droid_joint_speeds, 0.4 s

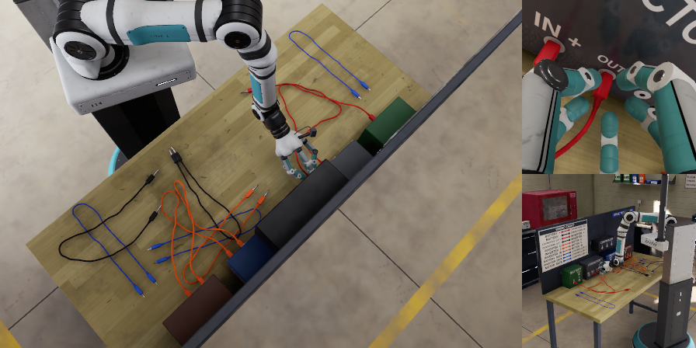R joints -66 75 99 -130 54 -77, 434 467 70, 80 28 -53, 16 -95 -27, 35, tips 0 -25 147, 23 -7 146, 14 20 146, -16 22 147, -26 -10 146. Torso joints 932. Base. Camera 758 124 1351, -27 15 -95, 37 93 4

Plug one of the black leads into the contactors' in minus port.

[-0.11, -0.24, 0.31, 0.07, 0.05, 0.06, 0.71, 0.000, -0.003, -0.001, 0.003, -0.001, -0.001, 0.001, 0.002, 0.001, 0.003, -0.001, 0.000, 0.004, 0.000, -0.001, 0.000, 0.000, 0.000, 0.000]
